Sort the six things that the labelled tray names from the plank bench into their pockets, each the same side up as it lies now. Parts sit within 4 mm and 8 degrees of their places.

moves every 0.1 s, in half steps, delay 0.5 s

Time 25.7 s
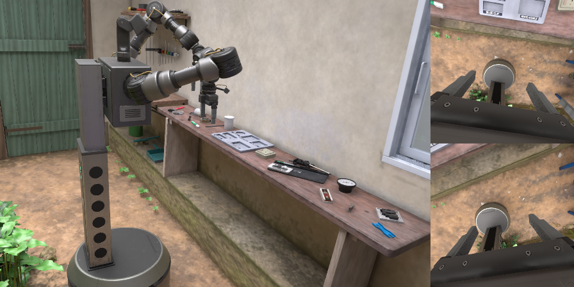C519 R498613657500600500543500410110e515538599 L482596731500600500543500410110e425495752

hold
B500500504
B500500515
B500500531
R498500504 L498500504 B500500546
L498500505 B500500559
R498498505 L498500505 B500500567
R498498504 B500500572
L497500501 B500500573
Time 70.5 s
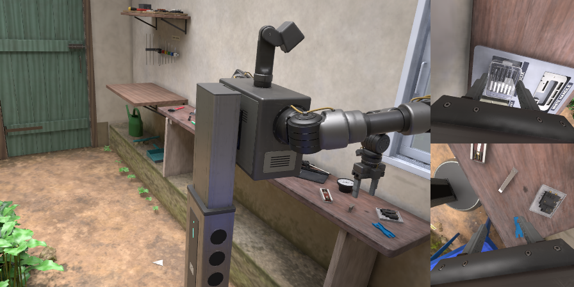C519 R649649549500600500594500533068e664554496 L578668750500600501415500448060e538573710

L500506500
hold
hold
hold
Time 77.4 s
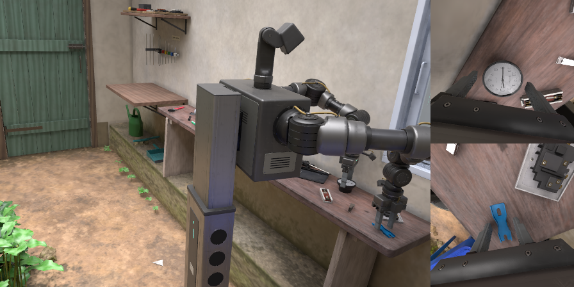C519 R667673533499600500597501526046e665572482 L659666614500600500444500417103e616572648

hold
R500500500500500500500
hold
hold
hold
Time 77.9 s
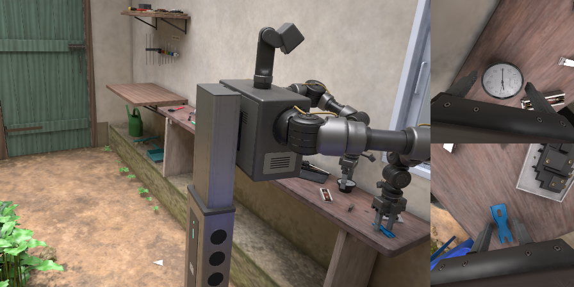C519 R667674533499600500597501526046e665573482 L659667613500600500444500417103e616573648

hold
R500498500500500500495 L500500500500500500494
hold
hold
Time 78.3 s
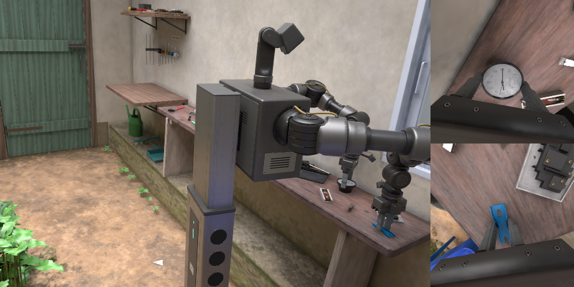C519 R667675533500600500597500526023e665573482 L659667614500600500444500417082e616573648

hold
R498480499 L498480499
R495458502 L496456500500502500500
R480434511 L487426505500508500500e490440517
R461420522500498500500 L472408509499516502500
R438422535500496500500 L450408517500530500500
R420438545499494502500e500454548 L433426522500540500500e462420551
R409458551497494501500e500464568 L428446527499544502500e461426548
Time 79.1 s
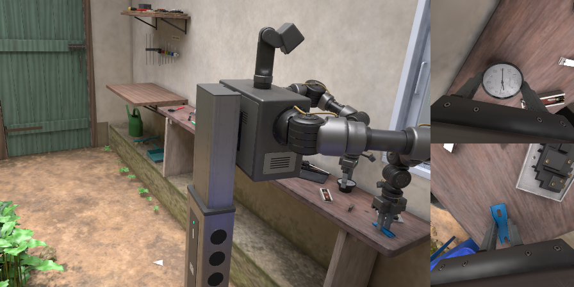C519 R667673533500600500597500526023e665572481 L659666614500600500444500417082e616572648

R405468554500494500500e498474582 L436462524499540502500
R405476554500494500500e496478586 L453478516499528502500
R411478552499494502500 L472488509500516500500
R421482543499496502500 L488494503499508502500
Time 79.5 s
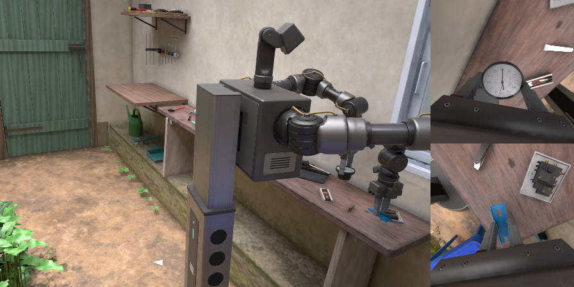C519 R658657538500600501596500527023e665560486 L652648616501600500431501427082e610555657

R435484536502496501500
R456490524
R472494514499498502500
R487498505
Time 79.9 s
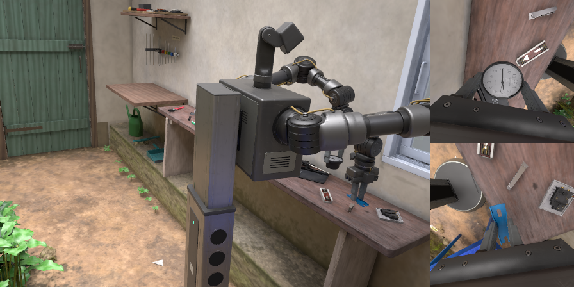C519 R641651548501600500595499531023e664556499 L641641620500600500417500445082e605548663

hold
hold
hold
B500500502
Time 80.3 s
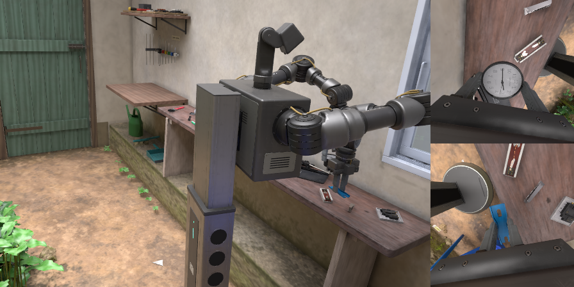C519 R626648556500600500594500534023e662553514 L640641620499600499415499448082e604547664

B500500508
B501500516
B502500526
R500500504 L498500504 B502500534
B502500542
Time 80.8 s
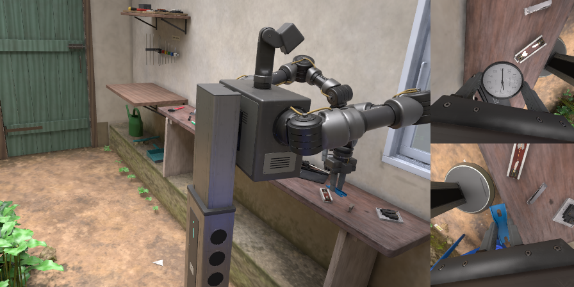C519 R625648556500600499594501534023e661553515 L640641620499600499415499448082e604547664

L497498503 B502500549
B503500556
B503500562
B504500568
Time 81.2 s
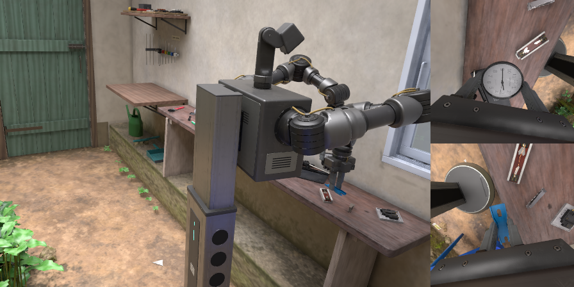C519 R625648561500600500592501539023e664553524 L636641626499600500418499443082e597547669

B504500573
B504500577
R497498501 L497500501 B504500581
B504500584
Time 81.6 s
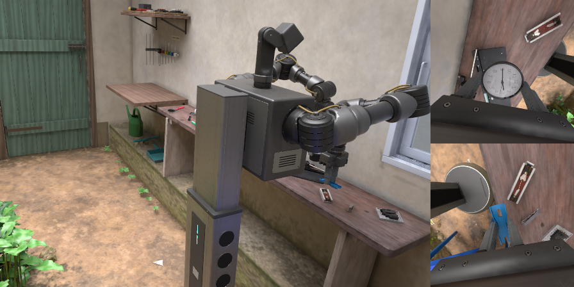C519 R624648574500600500586501551023e667553540 L626640639500600499426499433082e583547676

R497500501500498500500 B504500587
B504499586
B504499585
B505499583
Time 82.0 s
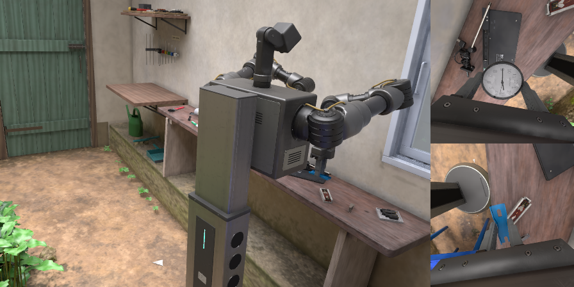C519 R617648596500600499572501570023e666553577 L604641660500600499444499417082e549547686

B506499578
B505499577
R502500501 B504499575
B503499573
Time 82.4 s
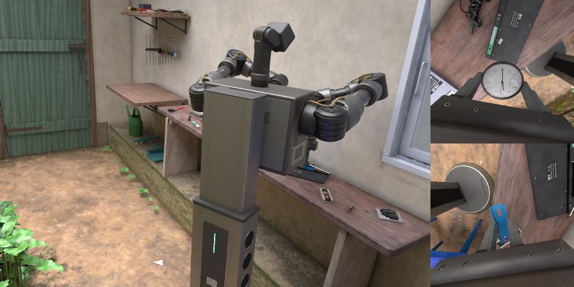C519 R605648615500600499554501584023e659553603 L578641674500600499463499407082e523547687

B502498566
R500498496 L500496496 B503498557
R503500497502500501500 L503498497502500501500 B504498547
B505498539
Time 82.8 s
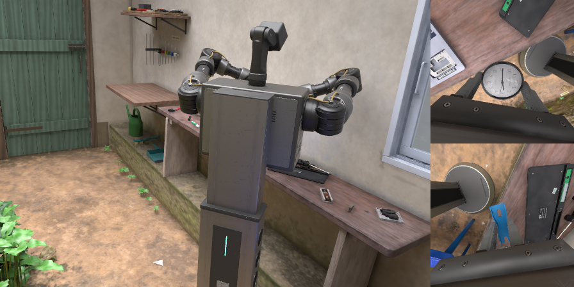C519 R590648630500600499533501594023e645554631 L550641682500600499486499401082e493547683

L505500502 B504498534
R502500501 B502498528
B501498518
R500496496500502500500 L500498496 B500498507
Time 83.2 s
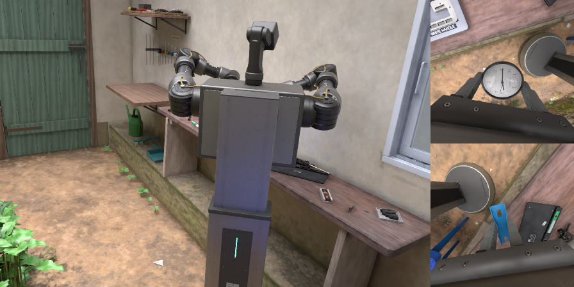C519 R572647641500600500512500599023e625553655 L522640682501600499507499400082e465547670

B500498501
L506500501 B500498500
B501498501
B501498504
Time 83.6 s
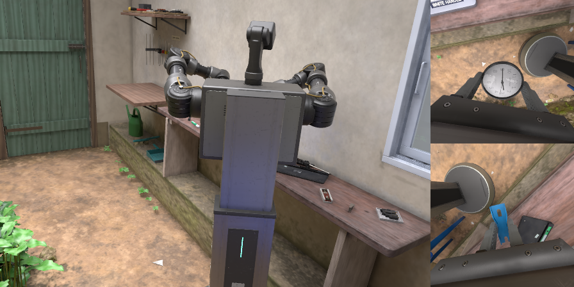C519 R565648645500600500503500600023e617554663 L511641682500600500517500401082e457547665

B501498507
R498500499 B501498509
B501498509
B501498511
